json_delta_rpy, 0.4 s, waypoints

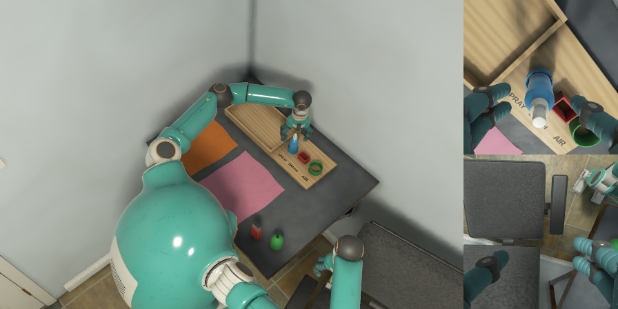R 349 -344 227, -1 0 -100, -49 87 0, 69, tips 0 -44 145, 12 43 146, -12 43 146. L 611 218 100, 0 -1 -100, 82 -57 0, 64, tips 0 41 146, 12 -40 147, -12 -40 147. Base. Camera -111 -566 1550, 26 49 -83, 87 -50 -2

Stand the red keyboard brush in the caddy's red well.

{"right": {"position": {"x": -0.2, "y": 0.1, "z": -0.1}, "grip": 0.56, "thumb": {"thumb_x": 0.0, "thumb_y": -0.8, "thumb_z": 0.3}, "index": {"index_x": 0.0, "index_y": 0.7, "index_z": 0.1}, "middle": {"middle_x": 0.0, "middle_y": 0.7, "middle_z": 0.1}}, "left": {"position": {"x": -33.9, "y": -25.5, "z": 53.2}, "rotation": {"roll": 0.1, "pitch": 0.4, "yaw": 2.5}, "grip": 0.41, "thumb": {"thumb_x": 0.0, "thumb_y": -9.7, "thumb_z": -1.2}, "index": {"index_x": 0.0, "index_y": 7.3, "index_z": -1.2}, "middle": {"middle_x": 0.0, "middle_y": 7.0, "middle_z": -1.2}}, "base": {"forward": -0.1, "left": 0.1, "turn_left": 0.0}}
